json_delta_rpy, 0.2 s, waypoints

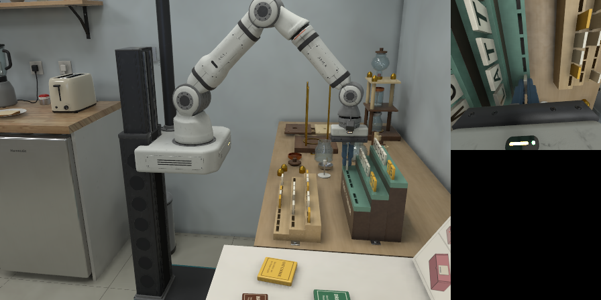R 604 -108 123, 1 0 -100, -100 0 -1, 5. Base. Camera 445 -1396 577, -18 93 -31, 98 18 -3

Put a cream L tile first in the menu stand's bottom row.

{"arm": {"position": {"x": -0.5, "y": -0.4, "z": -0.3}, "rotation": {"roll": 0.0, "pitch": 0.1, "yaw": -0.1}, "grip": 0.16}, "base": {"forward": 0.2, "left": 0.0, "turn_left": 0.0}}
